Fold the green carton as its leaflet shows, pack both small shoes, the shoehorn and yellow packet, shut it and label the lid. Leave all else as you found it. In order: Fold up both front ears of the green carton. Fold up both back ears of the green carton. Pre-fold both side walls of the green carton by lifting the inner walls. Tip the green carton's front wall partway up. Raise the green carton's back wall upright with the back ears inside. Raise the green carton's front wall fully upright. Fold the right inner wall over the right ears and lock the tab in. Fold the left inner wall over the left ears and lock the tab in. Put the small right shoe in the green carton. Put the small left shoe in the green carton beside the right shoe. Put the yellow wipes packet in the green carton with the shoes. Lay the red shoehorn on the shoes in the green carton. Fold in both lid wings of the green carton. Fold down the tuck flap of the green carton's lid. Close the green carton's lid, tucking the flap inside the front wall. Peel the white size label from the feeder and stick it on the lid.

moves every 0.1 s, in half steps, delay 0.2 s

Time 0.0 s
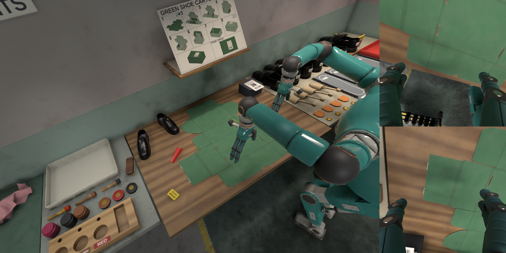C544 R597670453499600500428499430126t500425646i512574647m488574647e655624499 L534667383500600500571501570126t500575645i512426647m488426647e573610320

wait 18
R505500502t500501500i500499500m500499500 L505500502t500499500i500501500m500501500
R535498516501500502500t500509500i500491500m500491500 L533500517502500499500t500491500i500509500m500509500
R567496531500500504500t500512500i500488500m500488500 L564498534504500500500t500488500i500512500m500512500
R588494542499500507500t500511500i500489500m500489500 L584498546506500500500t500489500i500511500m500511500
R598494544500500506500t500508499i500490499m500490499e593496557 L592498551508500499500t500491500i500511500m500511500
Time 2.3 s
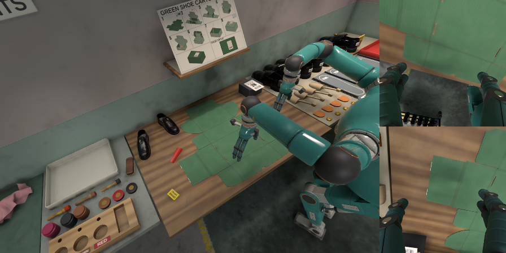C544 R604669456498600500428498430116t500433646i512566647m488566647e661624505 L540667387500600501571499570117t500568646i512434647m488434647e575608320

R599492546500500506500t500507500i500489500m500489500e604496553 L595500552508500499500t500493500i500511500m500511500e500496504
R601492545500498504500t500506500i500489500m500489500e610500546 L596500549508500499500t500494500i500511500m500511500e491502510
R601494545500498504500t500506500i500488500m500488500e615504539 L594500550508500499500t500494500i500511500m500511500e496492517
R601494545500500504500t500507500i500489497m500489497e622506530 L595498552508500499500t500494499i500511497m500511497e498484527
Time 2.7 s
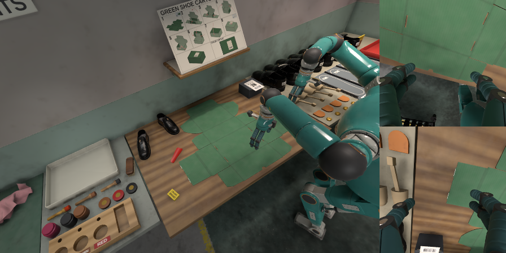C544 R625668466492600500429494430094t500442646i512553647m488553647e684624517 L560667398499600507571496570094t500558646i512447647m488447647e575607321

R600494548500500504500t500507500i500489493m500489493e629508520 L595498552506500500500t500493499i500511493m500511493e499478535
R596494545500500504500t500508500i500488487m500488487e635508507 L591500549507500497500t500492500i500512488m500512488e508472540
R587494538500500504500t500509498i500488487m500488487 L583500544507500497500t500491498i500512486m500512486e507472538
R571494531500500504500t500509494i500489490m500489490 L566498535t500491495i500511490m500511490e501482534
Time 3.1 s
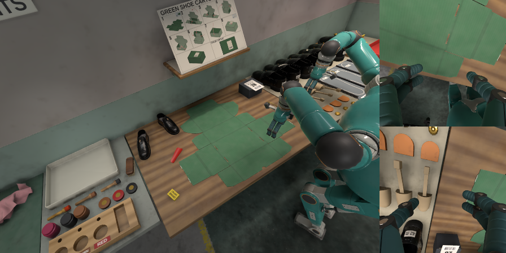C544 R647667476487599500430491430071t500450646i512538640m488538640e712625521 L581667409500599512571492570072t500550645i512461641m488461641e577601328

R538498519t500509491i500497495m500497495 L537498522504502498500t500491492i500504495m500504495
R511500506t500510488i500497498m500497498 Lt500490488i500503498m500503498
Rt500511489i500498500m500498500 Lt500489488i500503499m500503499
Rt500510492 Lt500490492i500503500m500503500
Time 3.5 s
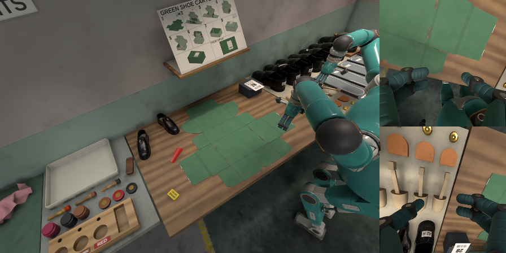C544 R656666480485599500430489430050t500462637i512530631m488530631e727626519 L590666415500599514572490569051t500538638i512470631m488470631e577599333

Rt500505501i500496499m500496499 L500500500t500496501i500502500m500502500
Rt500495504i500499500m500499500 Lt500498503i500507498m500507498
Rt500499499 Lt500502500i500501500m500501500
Rt500501496 Lt500500496i500499500m500499500
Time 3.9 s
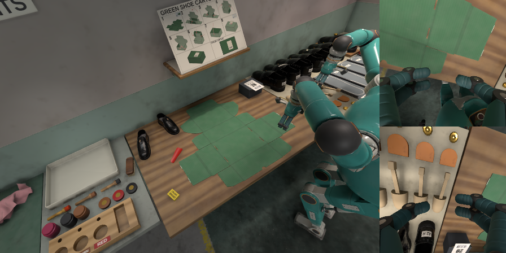C544 R656666480485599500430489430040t500469633i512526630m488526630e726626519 L590666415500599515572490569039t500530633i512474630m488474630e577599333

Re500494500 L500502500t500499497e498492501
R500502500e502490499 Lt500497498i500499500m500499500e499486503
Rt500502500e504488498 Lt500498500i500499501m500499501e501480502
Re506486498 Le502478504
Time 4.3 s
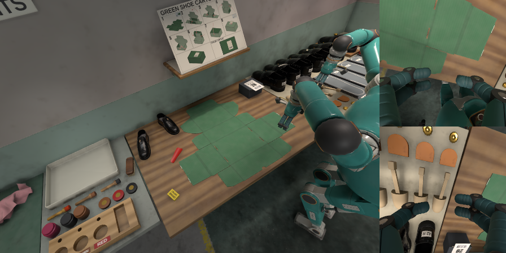C544 R656666480485599500430489430039t500470629i512527631m488527631e726625519 L590666415500599515572490569039t500529630i512473630m488473630e577597333

Re506482498 Le502474506
Re506480498 Le502472506
Re506478498 Le503468507
Re506476498 L500502500e504462509
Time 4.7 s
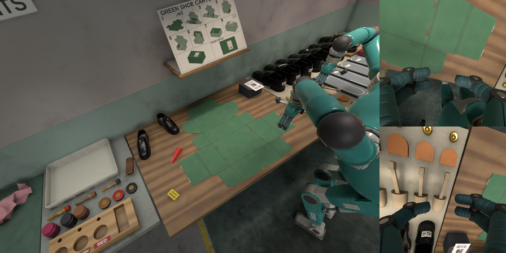C544 R656666480485599500430489430038t500472629i512527631m488527631e728621519 L590667415500599514572490569038t500528630i512473631m488473631e577592334

Re506474498 Le505458513
R500502500e506472498 Le506456515
Re506470498 Le507452517
Re506468498 Le508450520
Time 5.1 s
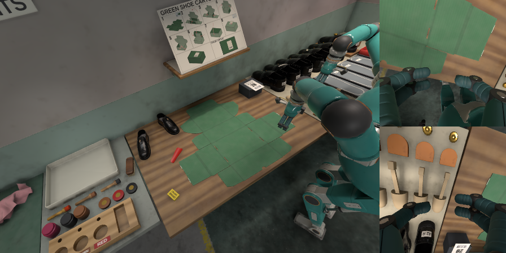C544 R656666480485599500430489430038t500472629i512527631m488527631e729616519 L590667415500599514572490569038t500528630i512473631m488473631e578583337

Re505468496 Le509448522
R503502501e503468497 Le509448527
Re503468497 Le510448529
Re501470497 Le505456528
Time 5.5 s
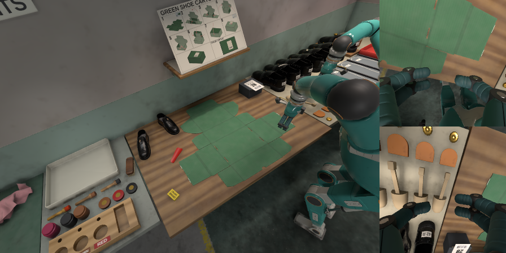C544 R656666480485599500430490430038t500472629i512527631m488527631e730609518 L590667415500599514572490569038t500528630i512473631m488473631e580572342

Re500470496 L500502500500498500500e494468522
Re500470494 L500500500e485478517
Re500470494 Le484484513
Re501474493 Le484488509
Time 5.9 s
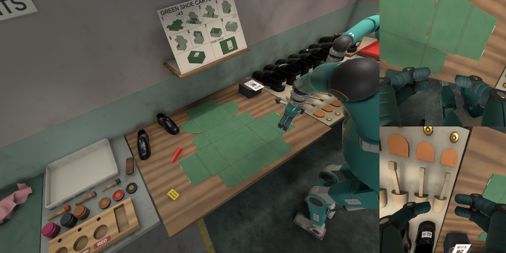C544 R656666480486599500430490430038t500472629i512527631m488527631e730602517 L590667415500599514571490569038t500528630i512473631m488473631e580565347

R502500499e501478493 Le485494506
R502498499e501480493 L500498500e488496503
Re500482494 L500498500e489498500
R500498500e501484493 Le493500499
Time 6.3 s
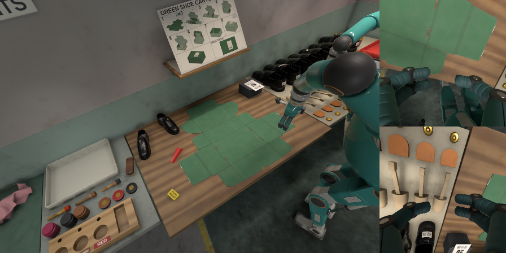C544 R656666480485599500430489430038t500472629i512527631m488527631e730597515 L590667415500599514571490569038t500528630i512473631m488473631e577563349

R500498500e501488493 L500498500e495500498
Re502490495 L500496500
hold
hold
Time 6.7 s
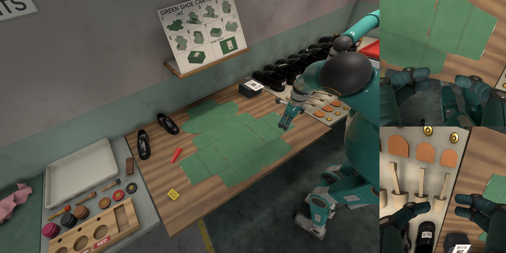C544 R656666480485599500430489430038t500472629i512527631m488527631e730594514 L590666415500599514571490569038t500528630i512473631m488473631e576562349

hold
hold
hold
hold
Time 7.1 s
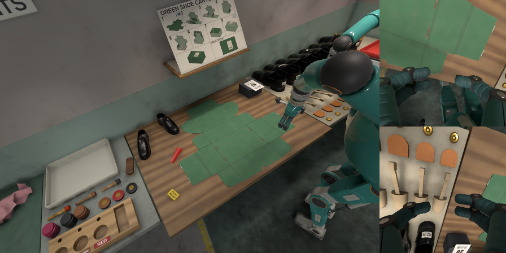C544 R656666480485599500430489430038t500472629i512527631m488527631e730594514 L590667415500599514571490569038t500528630i512473631m488473631e576562349

hold
B500502499
B500505498
B500508497
B500511497
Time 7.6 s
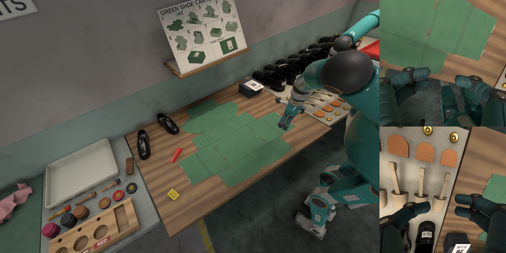C544 R656666480485599500430489430038t500472629i512527631m488527631e730594513 L589666414500599514572490569038t500528630i512473631m488473631e575562349

B499514496
B499517494
R499498498 B499520493
B500522492
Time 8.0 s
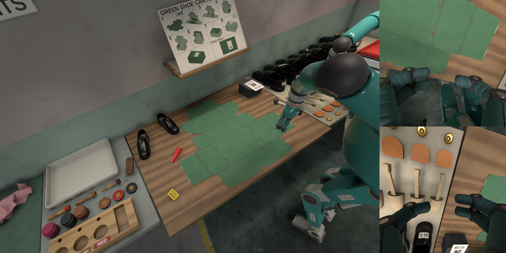C544 R653666476485599500429489431038t500472629i512527631m488527631e728594508 L586666411500599514572490568038t500528630i512473631m488473631e571562346

B500524492
B500527491
L500500500 B499529490
B499531489
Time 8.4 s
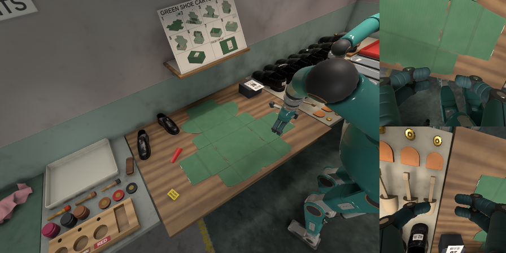C544 R648666470485599500427489433038t500472629i512527631m488527631e723594500 L579666407501599514574490566038t500528630i512473631m488473631e562562342

B499533489
B499535488
B499536488
B499537487
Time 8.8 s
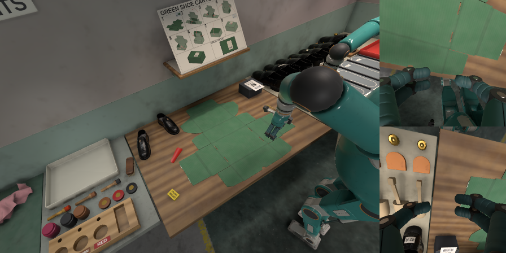C544 R641666461485599501425489435038t500472629i512527631m488527631e717594488 L570666400501599514576490564038t500528630i512473631m488473631e551562336

B500538487
B500539487
B499539487
B499539486
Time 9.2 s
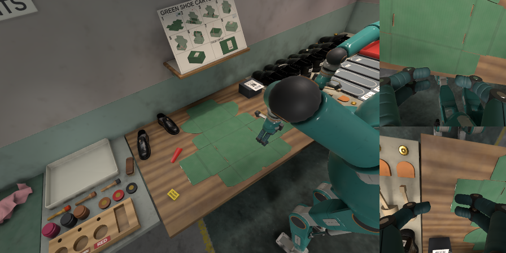C544 R632666451485599501422489438038t500472629i512527631m488527631e710594475 L559666393502599514579490561038t500528630i512473631m488473631e537562330

B499540486
B499540486
B499540487
B499539487
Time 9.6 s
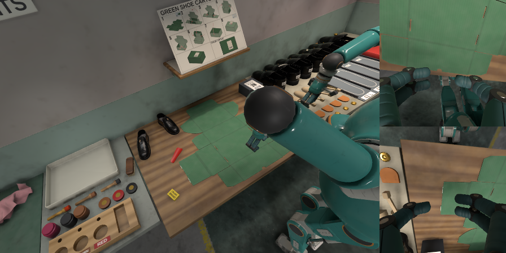C544 R623666440485599502420489441038t500472629i512527631m488527631e701594462 L547666386502599514581490558038t500528630i512473631m488473631e523562323

B499538487
B500537487
B500537487
B499535488
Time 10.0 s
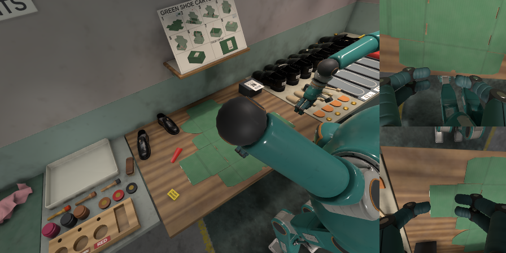C544 R613666431485599503417489445038t500472629i512527631m488527631e692594450 L535666379503599514583490554038t500528630i512473631m488473631e509562318

B499533489
B499531490
B499529490
B500527490
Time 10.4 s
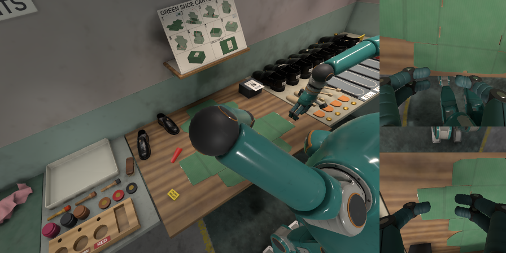C544 R604666423486599503416489447038t500472629i512527631m488527631e684594439 L525666374503599514585490551038t500528630i512473631m488473631e496562314

B500525491
B499523493
B499520494
B500517494
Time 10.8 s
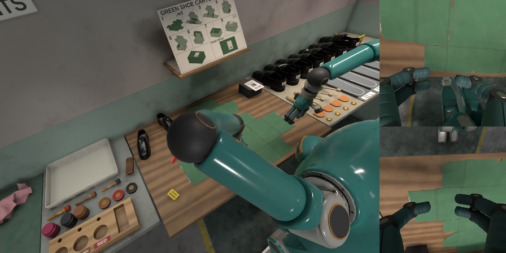C544 R597666418486599504414489450038t500472629i512527631m488527631e678594431 L517667371504599514587490549038t500528630i512473631m488473631e487562311

B500514495
B500512496
B500509497
B499506498
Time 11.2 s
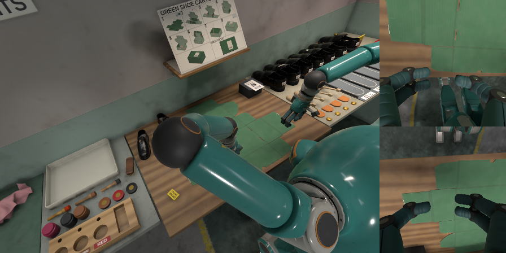C544 R593666414486599504413489451038t500472629i512527631m488527631e674594427 L512666369504599514587490548038t500528630i512473631m488473631e481562309

hold
hold
hold
hold
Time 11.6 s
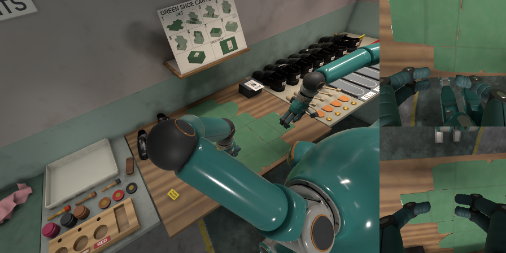C544 R593666413486599504413489451038t500472629i512527631m488527631e673594425 L511666368504599514587490548038t500528630i512473631m488473631e480562309

hold
hold
hold
hold
